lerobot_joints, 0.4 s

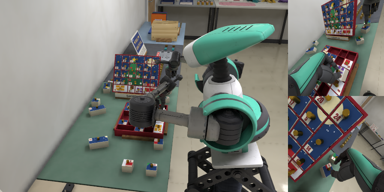R joints 125 125 -111 122 43 -87 74, 301 -609 83, 0 0 -100, 24 -97 0, 11, tips 15 29 125, 15 65 126, 6 44 74, -10 40 66, -21 39 60. L joints 101 -6 -96 102 57 -64 83, 321 -261 90, -15 -14 -98, -78 62 3, 1, tips 15 -35 125, 16 -57 126, 6 -44 68, -10 -41 61, -21 -40 54. Torso joints 200. Base. Camera 214 1015 826, 13 -88 -46, -99 -15 0
{"right_j1.pos": 125.0, "right_j2.pos": 124.8, "right_j3.pos": -110.8, "right_j4.pos": 121.9, "right_j5.pos": 42.8, "right_j6.pos": -86.8, "right_j7.pos": 74.1, "right_grip.pos": 11, "right_thumb_x.pos": 14.8, "right_thumb_y.pos": 28.8, "right_thumb_z.pos": 124.7, "right_index_x.pos": 15.0, "right_index_y.pos": 64.7, "right_index_z.pos": 125.5, "right_middle_x.pos": 5.8, "right_middle_y.pos": 44.0, "right_middle_z.pos": 73.8, "right_ring_x.pos": -9.6, "right_ring_y.pos": 40.0, "right_ring_z.pos": 65.8, "right_little_x.pos": -20.9, "right_little_y.pos": 38.8, "right_little_z.pos": 59.7, "left_j1.pos": 100.8, "left_j2.pos": -5.6, "left_j3.pos": -95.6, "left_j4.pos": 102.2, "left_j5.pos": 57.1, "left_j6.pos": -64.4, "left_j7.pos": 82.7, "left_grip.pos": 1, "left_thumb_x.pos": 15.5, "left_thumb_y.pos": -35.0, "left_thumb_z.pos": 124.5, "left_index_x.pos": 15.8, "left_index_y.pos": -57.4, "left_index_z.pos": 125.9, "left_middle_x.pos": 6.3, "left_middle_y.pos": -43.9, "left_middle_z.pos": 67.8, "left_ring_x.pos": -9.9, "left_ring_y.pos": -40.7, "left_ring_z.pos": 60.6, "left_little_x.pos": -21.3, "left_little_y.pos": -40.3, "left_little_z.pos": 54.5, "t1.pos": 200.1, "forward.pos": 0.0, "left.pos": 0.0, "turn_left.pos": 0.0}

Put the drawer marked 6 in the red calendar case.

{"right_j1.pos": 124.4, "right_j2.pos": 124.8, "right_j3.pos": -112.0, "right_j4.pos": 122.0, "right_j5.pos": 41.7, "right_j6.pos": -85.2, "right_j7.pos": 75.5, "right_grip.pos": 11, "right_thumb_x.pos": 14.7, "right_thumb_y.pos": 29.0, "right_thumb_z.pos": 124.7, "right_index_x.pos": 14.9, "right_index_y.pos": 64.6, "right_index_z.pos": 125.5, "right_middle_x.pos": 6.2, "right_middle_y.pos": 44.2, "right_middle_z.pos": 73.5, "right_ring_x.pos": -9.6, "right_ring_y.pos": 40.2, "right_ring_z.pos": 64.9, "right_little_x.pos": -20.7, "right_little_y.pos": 38.8, "right_little_z.pos": 59.8, "left_j1.pos": 98.0, "left_j2.pos": -5.2, "left_j3.pos": -95.0, "left_j4.pos": 102.1, "left_j5.pos": 54.9, "left_j6.pos": -65.4, "left_j7.pos": 81.6, "left_grip.pos": 0, "left_thumb_x.pos": 16.7, "left_thumb_y.pos": -41.9, "left_thumb_z.pos": 122.6, "left_index_x.pos": 16.4, "left_index_y.pos": -51.4, "left_index_z.pos": 124.2, "left_middle_x.pos": 6.2, "left_middle_y.pos": -43.7, "left_middle_z.pos": 68.4, "left_ring_x.pos": -10.1, "left_ring_y.pos": -40.6, "left_ring_z.pos": 60.9, "left_little_x.pos": -20.9, "left_little_y.pos": -40.2, "left_little_z.pos": 54.3, "t1.pos": 198.9, "forward.pos": 0.1, "left.pos": -0.1, "turn_left.pos": 0.0}
